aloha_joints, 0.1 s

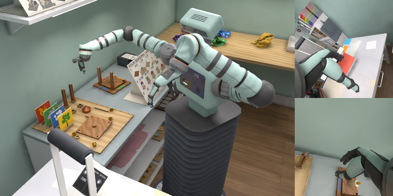R joints 70 94 -77 80 -145 103 -111, 427 -643 212, -1 0 -100, -10 -99 0, 30, tips 13 18 105, 20 60 105, 6 61 105. L joints 114 80 -65 97 131 -113 82, 471 260 512, 0 0 -100, -100 0 0, 81, tips 13 10 103, 18 -89 104, 3 -90 105. Torso joints 307. Base. Camera 950 887 1036, -46 -69 -55, -83 55 0
[1.993, 1.390, -1.134, 1.686, 2.288, -1.980, 1.426, 1.00, 0.013, 0.010, 0.103, 0.018, -0.089, 0.104, 0.003, -0.090, 0.105, 1.214, 1.648, -1.337, 1.401, -2.528, 1.798, -1.931, 0.37, 0.013, 0.018, 0.105, 0.020, 0.060, 0.105, 0.006, 0.061, 0.105, 0.307, 0.000, 0.000, 0.000]

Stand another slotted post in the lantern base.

[1.991, 1.391, -1.134, 1.689, 2.288, -1.979, 1.427, 1.00, 0.013, 0.010, 0.103, 0.018, -0.089, 0.104, 0.003, -0.090, 0.105, 1.200, 1.584, -1.314, 1.319, -2.464, 1.564, -2.063, 0.37, 0.013, 0.018, 0.105, 0.020, 0.060, 0.105, 0.006, 0.060, 0.106, 0.307, 0.000, 0.000, 0.000]
